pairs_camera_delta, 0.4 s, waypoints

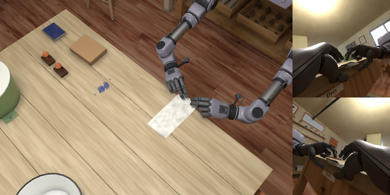R 169 -11 1301, 36 93 -3, -18 4 -98, 48, tips 15 15 125, 23 78 125, 5 79 125, -11 40 66, -27 37 59. L 217 27 1276, -81 -2 59, 57 28 78, 48, tips 15 -15 124, 23 -78 125, 5 -79 125, -11 -40 66, -27 -37 59. Base. Camera 1120, -3 -52 -86

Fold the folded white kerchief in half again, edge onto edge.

R: position x=-15 y=+8 z=-4 rotation rx=+0.1 ry=-0.1 rz=-0.1 grip=-9 thumb thumb_x=+0 thumb_y=+5 thumb_z=+0 index index_x=+0 index_y=-5 index_z=+0 middle middle_x=+0 middle_y=-5 middle_z=+0 ring ring_x=+0 ring_y=+0 ring_z=-1 little little_x=+0 little_y=+0 little_z=+0 | L: position x=-15 y=+8 z=-3 grip=-9 thumb thumb_x=+0 thumb_y=-5 thumb_z=+0 index index_x=+0 index_y=+5 index_z=+0 middle middle_x=+0 middle_y=+5 middle_z=+0 ring ring_x=+0 ring_y=-1 ring_z=-1 little little_x=+0 little_y=+0 little_z=+0
